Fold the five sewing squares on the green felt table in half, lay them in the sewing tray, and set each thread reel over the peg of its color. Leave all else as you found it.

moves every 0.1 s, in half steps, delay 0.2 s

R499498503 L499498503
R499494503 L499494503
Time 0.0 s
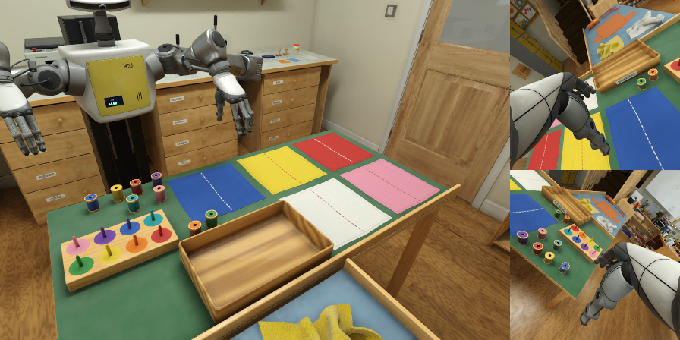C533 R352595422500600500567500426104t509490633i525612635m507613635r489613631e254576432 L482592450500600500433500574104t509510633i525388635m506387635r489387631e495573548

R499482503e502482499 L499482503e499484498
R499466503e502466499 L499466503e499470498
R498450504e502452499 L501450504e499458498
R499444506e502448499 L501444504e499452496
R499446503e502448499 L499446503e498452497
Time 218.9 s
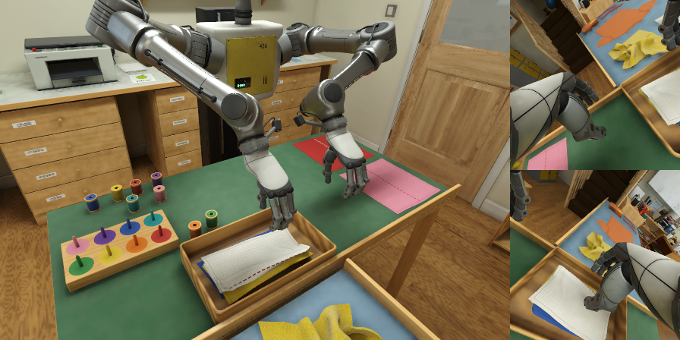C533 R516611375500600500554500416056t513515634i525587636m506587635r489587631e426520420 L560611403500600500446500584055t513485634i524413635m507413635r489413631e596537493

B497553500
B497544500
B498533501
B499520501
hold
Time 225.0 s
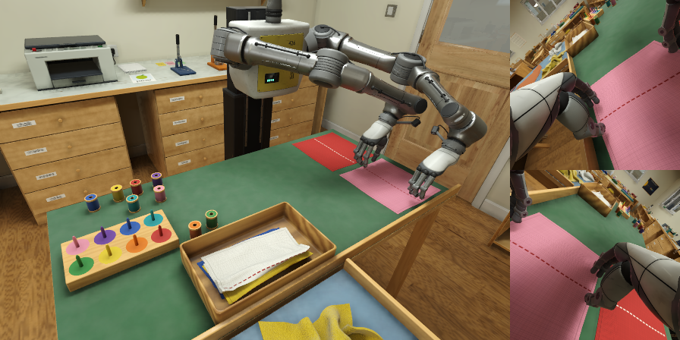C533 R612639482500600500416500446043t514521634i525581635m506581636r489581631e557556483 L639639439500600500584500554043t514479634i524420635m507419635r489418631e645564532

R496512501 L496512501
R497514499 L497514502
R497514499 L497514502
R497512502 L497510502
R497508502 L496506501502500499500
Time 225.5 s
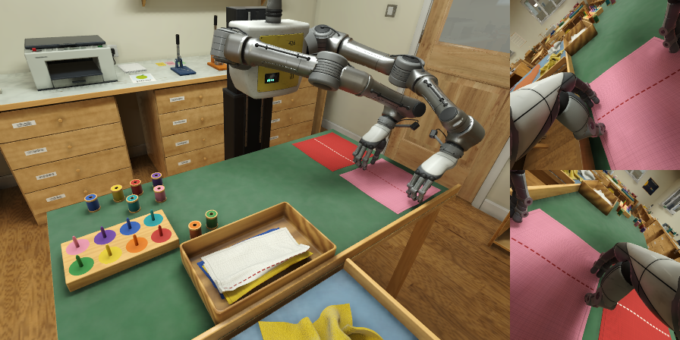C533 R612643482500600500416500446043t514521634i525581635m506581636r489581631e557558483 L639643439500600500584500554043t514479634i524420635m507419635r489418631e644566531

R497504502 L496504501
hold
hold
R497498499
hold
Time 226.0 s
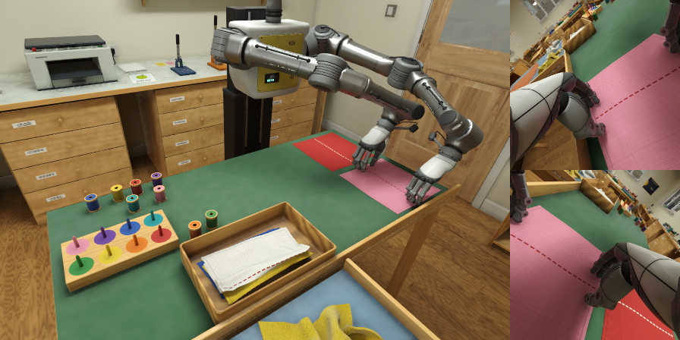C533 R612645483500600500416500446043t514521634i525581635m506581636r489581631e557559484 L639645439500600501584500554043t514479634i524420635m507419635r489418631e642568530

hold
hold
hold
L498498504
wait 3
R497500502 L497498502
L497502502
R496502501 L497504502
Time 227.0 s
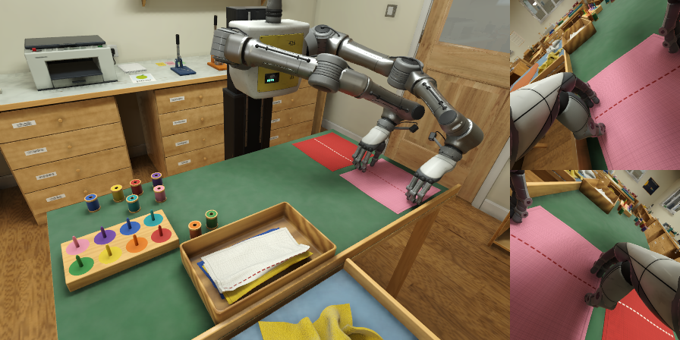C533 R612645482500600500416500446043t514521634i525581635m506581636r489581631e557559484 L639645439500600501584500554043t514479634i524420635m507419635r489418631e643568530

R497502499 L497506502
R497502499 L497506502
R498502501 L497508502
R497504499 L497506502i501499500
R497504499
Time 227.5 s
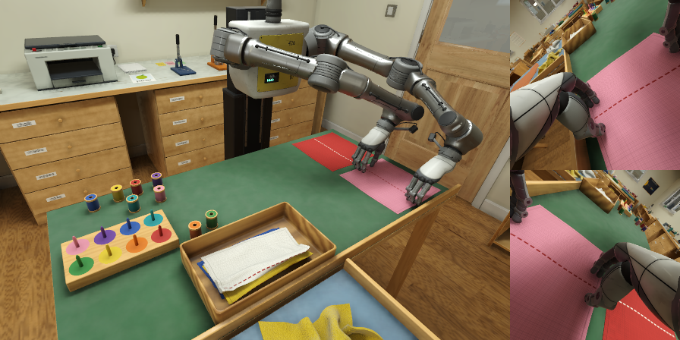C533 R612645483500600500416500446043t514521634i525581635m506581635r489581631e557560484 L639645439500600500584500554043t514479634i524420635m507420635r489418631e642569530

Li501498500m500499501
R498504501
Li500498501
Rm501500500 Lt500500501i500498501
hold
hold
Rt500500501m500500501 Li500497500m500498501
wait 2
Rt500503500i500497500m500497500r500497500 Lt501495499i500504500m500503500r500503500
R497504499t501506500i500495500m500495500r500495500 L497504502t501494499m500505500r500505500
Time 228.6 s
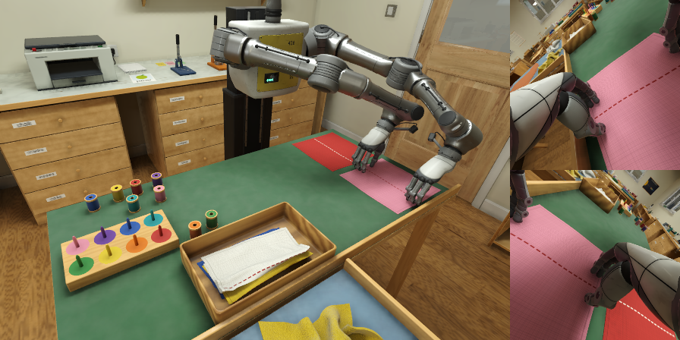C533 R612645483500600500416500446043t514521634i525581635m507581635r489581631e558560485 L639645439500600500584500554043t514479635i525419635m507420635r489418631e642569530

Li500505500
R497502499t501506500i500495500m500495500r500496500 L499506503t501496500i500505500m500505500r500505500
Rt500502499i500495500m500495500r500496500 Li500505500m500505500r500505500
Rm500495500r500496500 Lt500497500i500506500m500505500r500505500
Ri500495500m500495500r500496500 Lt501497500i500506500m500505500r500505500
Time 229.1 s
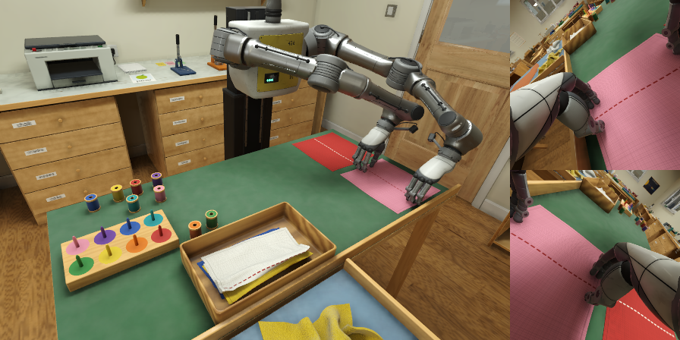C533 R612645483500600500416500446035t514524635i525573635m507575635r489575631e557560484 L639645439499600500584500554033t515473634i525422636m507425635r489426631e642569530

Ri500495500m500495500r500496500 Lt501496500i500502499m500505500r500505500
Ri500495500m500495500r500496500 L502506506m500505500r500505500
Ri500495500m500495500r500496500 Lt501497500m500505500r500505500
Ri500495500m500495500r500496500 Lt501497500m500501500r500505500
Ri500494500m500495500r500496500 L501506504t501497500i500499500m500499500r500505500
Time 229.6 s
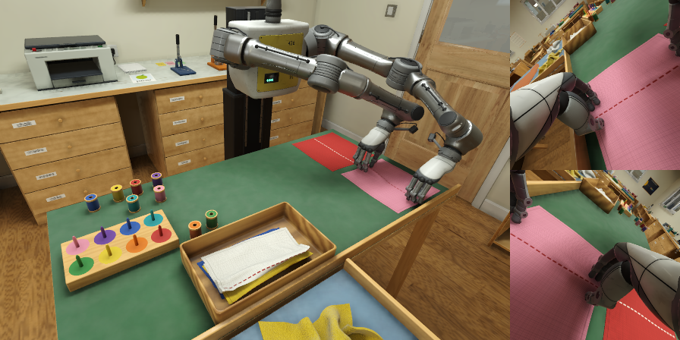C533 R612645482500600500416500446028t514524634i525567636m507569635r489568631e557560484 L639645439499600500584500554025t515468634i525424635m507431635r489434631e642569530

Ri500494500m500495500r500496500 Lt501496500r500505500
Ri500493499m500495500r500496500 Lr500505500
Ri500496499m500495500r500496500 Lt501496500i500499500r500505500
Ri500499499m500494500r500496500 Lt501496500r500505500
Rm500495500r500496500 L497506502500498500500t501495500r500505500
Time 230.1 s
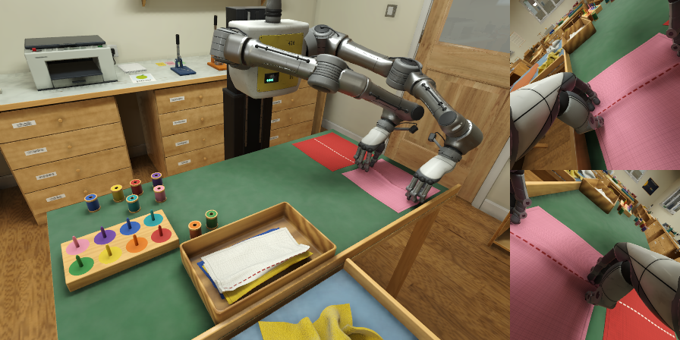C533 R612645482500600499416499446021t514524634i525560636m507562635r489562631e558560485 L639645439500600500584500554023t516466634i525423635m507429635r489442631e642569530

Rm500495500r500495500 Lt501495500i500499500r500505500
Rm500495500r500495500 Lt501492498i499503500m500502500r500494500
Rm500495500r500495500 L495506503t503477491i499512498m499507498r500485500
Rm500495500r500495500 Lt505463482i498521494m499511495r500486500
Rt502518497i498492498m499497498r500498500 Lt504466481i498521493m499511495r500493500
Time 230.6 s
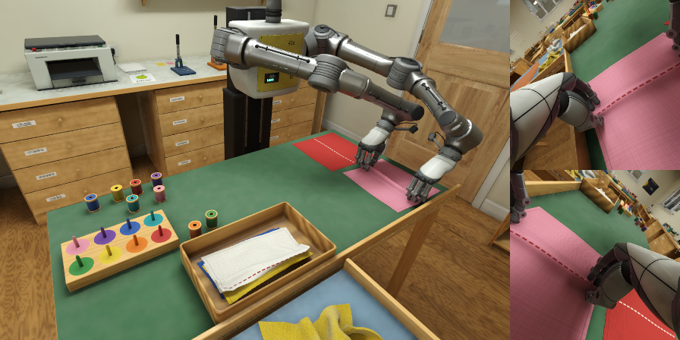C533 R612645482500600500416500446017t514524634i525561635m507555635r489555631e558560484 L640645439500600500584500555018t517462634i525424635m507430635r489443631e642569530

Rt504534490i497484494m499493496 Lt502477487m500509497
Rt505543482i496478489m499490493r500499500 Lt502478487
R497500502t504533485i497482491m499489495 L499504503t502478487m500510497r500501500
Rt503532485 Lt502477486i499517494m500511496r500502500
Rt504532484i496480490m499487494 Lt502477486
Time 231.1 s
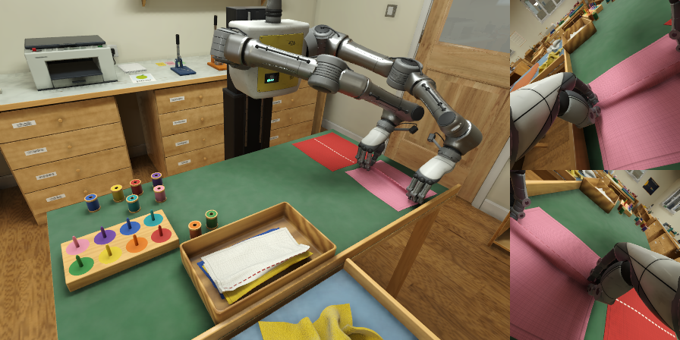C533 R612646482500600500416500446000t517539632i524554633m506551634r489552631e558560484 L639646439500600500584500555000t520445629i524431634m506434634r489432631e642569530

R497504499t504534483i496478490 Lt502477486i498518494
Rt504534483 Lt502477486
R498502501t504535483i495478490 Lt502477486
Rt504536482i495478489 Lt502477486
Rt505537482 Lt502477486m499511496r500501500
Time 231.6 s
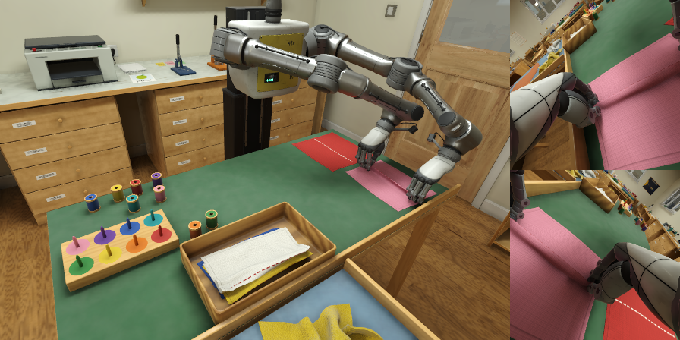C533 R612645482500600500416500446000t517539632i524552634m507550635r489551631e557560484 L639646439500600500584500555000t520445629i524431634m507434634r489434631e642569530

Rt505537482 Lt502477486
Rt505537481 L499506503t502476486
Rt505538481i494478488 L499506503t502476486
Rt505538481 Lt502476486
Rt505537481 Lt502476486
Rt505537481 Lt502476485i498519493
Rt505537481 L499504503t502476485
R498502501t505537481 Lt502476485m500512495
Rt505537481 Lt502476485
Rt505537481 L499506503t502476485
R497504502t505537481 Lt502476485
Rt505537481 Lt502476485
Rt505537481 L499504503t502476486
Rt505537481 Lt502476486
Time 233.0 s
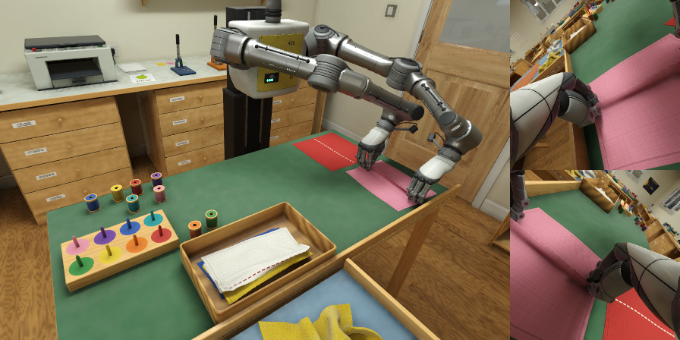C533 R612645482500600500416500446000t517539633i525551635m507551635r489551631e558560484 L639646439500600500584500554000t520445629i524430634m506434634r489435631e642569530

Rt505537481 Lt502476485
Rt505537481 Lt502476485r500501500
Rt505537481 Lt502476485
R498502501t505537481 Lt502476485
R498500501t505537481 L499502503t502476485
R497496502t505537481 L499498503t502476485
R496492501t505537481 L499492503t502476485
R496488501t505537481 L498488504t502476485
R497482502t505537481 L497482502t502476485
R497480502t505537481 L497480502t502476485
R496482501t505537481 L497480502t502476485
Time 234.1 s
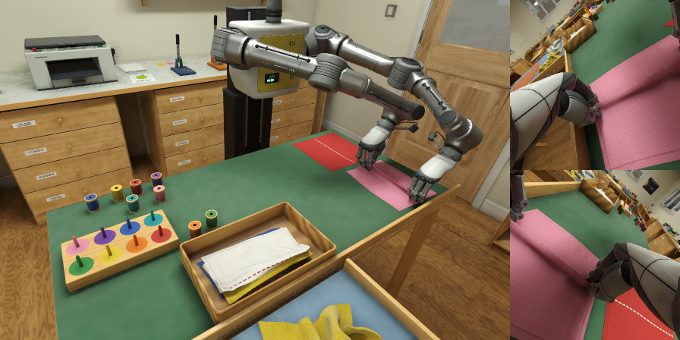C533 R612644482500600500416500446000t517539633i525551635m507551635r489551631e557559484 L639645439500600500584500555000t520445629i524430634m506435635r489436631e643568531

R496484501501500502500t505537481 L498482501t502476485
R496484501t505537481 L498480501t502476485
R497482499t505537481 L498480501t502476485
R496482501t505537481 L497480502t502476485
R497482502t505537481 L497484502t502476485
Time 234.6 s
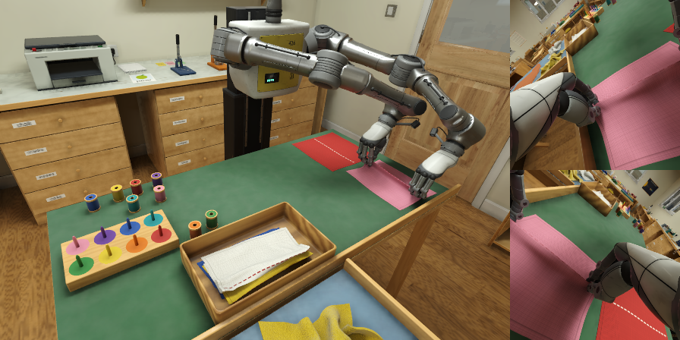C533 R612640482499600500416500446000t517539633i525551635m507551635r489551631e557556483 L639640439500600500584500555000t520445629i524430634m506435635r489436631e644566532

R497484502t505537481 L499486503t502476485
R497488502t505537481 L499488503t502476485
R496492501t505537481 L497488502t502476485
Rt505537481 Lt502476485
Rt505537481 L498496501499502498500t502476485
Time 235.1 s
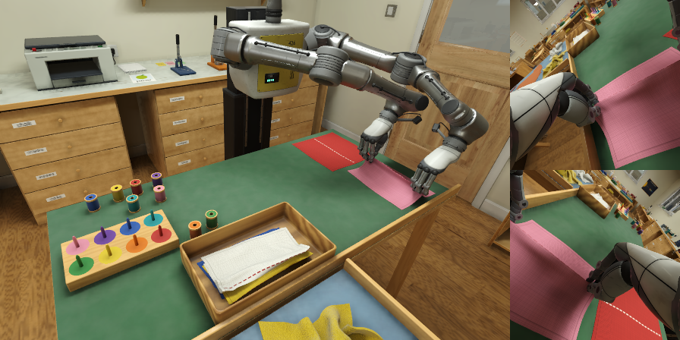C533 R612636482499600500416500446000t517539633i525551635m507551635r489551631e557554482 L640637439500600500584500555000t520445629i524430634m506435635r489436631e645564533

Rt505537481 L498498501t502476485
Rt505537481 Lt502476485
Rt505537481 Lt502476485
Rt505537481 Lt502476485
Rt505537481 Lt502476485
Rt505537481 Lt502476485
Rt505537481 Lt502476485
Rt505537481 Lt502476485
Rt505537481 Lt502476485
Rt505537481 Lt502476485
Rt505537481 Lt502476485
Rt505537481 Lt502476485
Rt505537481 Lt502476485
Rt505537481 Lt502476485
Rt505537481 Lt502476485
Rt505537481 Lt502476485
Rt505537481 Lt502476485
Rt505537481 Lt502476485
Rt505537481 Lt502476485
Rt505537481 Lt502476485
Rt505537481 Lt502476485
Rt505537481 Lt502476485
Rt505537481 Lt502476485
Rt505537481 Lt502476485
Rt505537481 Lt502476485
Rt505537481 Lt502476485
R497496502t505537481 L497496502t502476485
R497492502t505537481 L497492502t502476485
R497486499t505537481 L497486502t502476485
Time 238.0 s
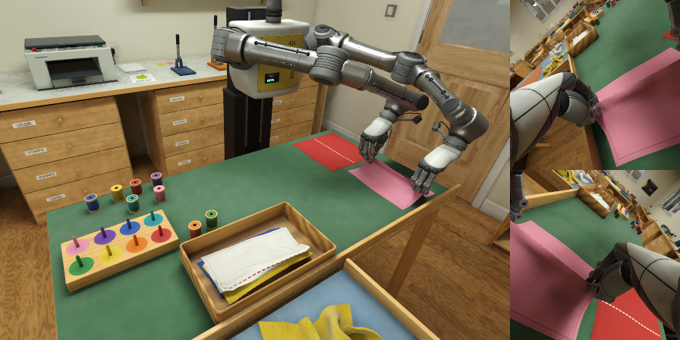C533 R611636482499600500416499446000t517539633i525551635m507551635r489551631e557553482 L640636439500600500584500554000t520445629i524430634m506435635r489436631e646564533

R497480499t505537481 L496480501t502476485
R496476501t505537481 L497476499t502476485
R496472501t505537481 L498470501t502476485e495480489
R496470501502500499500t505537481 L497466502t502476485e496470491
R497468502t505537481 L496466501t502476485
